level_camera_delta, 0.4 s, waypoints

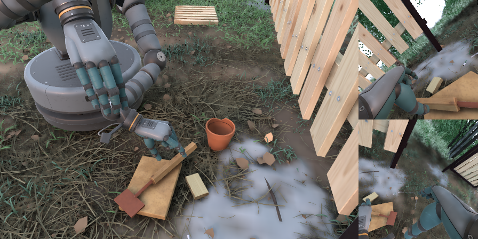R -140 282 425, 0 100 0, 55 0 -84, 96, tips 15 -12 123, 21 106 124, 4 106 125, -13 107 122, -28 104 102. L -25 577 516, 43 89 -13, -86 45 24, 52, tips 15 -1 125, 15 -92 125, 7 -43 74, -10 -40 66, -21 -39 60. Camera 682, 0 64 77, 100 0 0

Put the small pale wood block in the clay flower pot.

R500500500500500500500 L545511485478479529499t500500500i500500500m500500500r500500500l500500499
